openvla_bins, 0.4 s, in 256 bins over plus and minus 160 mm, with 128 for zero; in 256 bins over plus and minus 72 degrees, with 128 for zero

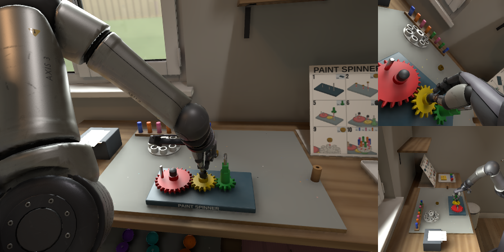R 36 106 587, 7 89 44, 33 -44 84, 0, tips 13 36 103, 20 48 105, 5 48 105, -8 34 56. Base. Camera 435, -6 -90 -43

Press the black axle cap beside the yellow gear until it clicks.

130 116 127 130 128 128 66 128 125 128 128 128 128 128 128 128 128 128 128 128 128 128
